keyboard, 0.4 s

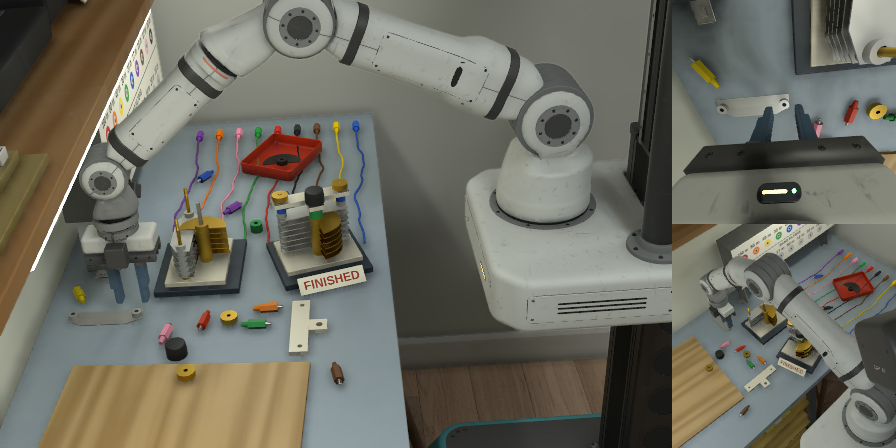R -385 879 1264, 0 100 0, 100 0 -2, 30. Base. Camera 924, -3 52 85, 100 6 0

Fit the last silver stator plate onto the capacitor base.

> f8
